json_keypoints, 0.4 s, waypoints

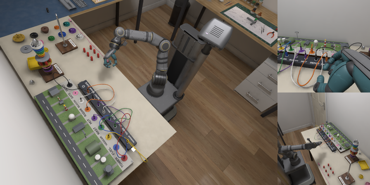R 388 -161 147, 16 65 -74, 98 -21 3, 7, tips 15 26 90, 15 54 91, 5 36 62. Base. Camera 805 411 987, -43 -33 -84, -75 65 13
{"arm": {"points": [368.2, -239.6, 235.5, 374.9, -158.3, 146.6, 401.1, -164.0, 147.3], "thumb": [14.5, 25.6, 90.0], "index": [14.7, 53.7, 91.4], "middle": [5.2, 36.3, 61.8]}, "base": [0.0, 0.0, 0.000]}

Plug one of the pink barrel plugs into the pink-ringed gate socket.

{"arm": {"points": [330.4, -358.9, 221.5, 321.4, -281.0, 129.6, 349.4, -282.6, 129.8], "thumb": [14.6, 24.4, 90.2], "index": [14.6, 54.3, 92.0], "middle": [5.2, 36.3, 62.8]}}
